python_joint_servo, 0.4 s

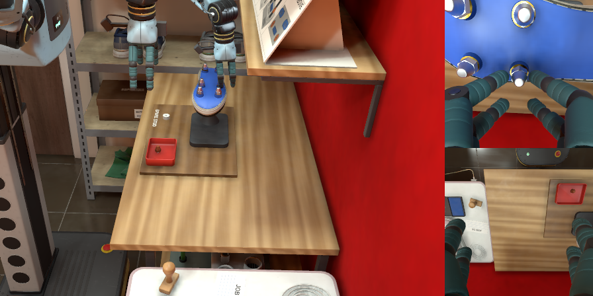R joints -18 137 32 128 -50 68 141, 359 -200 418, 0 0 -100, 0 100 0, 112, tips 19 -66 131, 19 66 131, -19 66 131, -19 -66 131. L joints 92 24 -109 74 -87 69 142, 570 126 236, 10 0 -100, -4 100 0, 21, tips 19 18 131, 19 -19 131, -19 -19 131, -19 18 131. Torso joints 814. Base. Camera 496 -1264 940, 4 82 -57, 100 -2 5
right.servo_j([-0.315, 2.389, 0.557, 2.240, -0.878, 1.193, 2.468])
right.gripper.move(0.112)
right.move_thumb(0.019, -0.066, 0.131)
right.move_index(0.019, 0.066, 0.131)
right.move_middle(-0.019, 0.066, 0.131)
right.move_ring(-0.019, -0.066, 0.131)
left.servo_j([1.608, 0.426, -1.905, 1.293, -1.526, 1.210, 2.482])
left.gripper.move(0.021)
left.move_thumb(0.019, 0.018, 0.131)
left.move_index(0.019, -0.019, 0.131)
left.move_middle(-0.019, -0.019, 0.131)
left.move_ring(-0.019, 0.018, 0.131)
torso.move(0.814)
base.move(0.000, 0.000, 0.000)

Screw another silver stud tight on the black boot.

left.servo_j([1.602, 0.434, -1.895, 1.300, -1.523, 1.205, 2.308])
left.gripper.move(0.000)
left.move_thumb(0.018, 0.013, 0.131)
left.move_index(0.019, -0.014, 0.131)
left.move_middle(-0.019, -0.013, 0.131)
left.move_ring(-0.019, 0.012, 0.131)
